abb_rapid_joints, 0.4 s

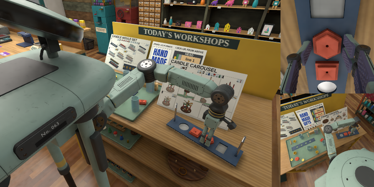R joints 13 107 91 92 73 89 1, 496 -466 37, 0 0 -100, -96 27 0, 58. Torso joints 619. Base. Camera -120 -442 652, 72 40 -56, 48 -88 -2
MoveAbsJ [12.6,106.6,90.6,92.4,73.4,88.9,0.6], vmax, fine, tool0;
g_MoveTo 58.1;
Set_torso [619.3];
Set_base [0.0,0.0,0.0];

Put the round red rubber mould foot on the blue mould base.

g_MoveTo 68.1;
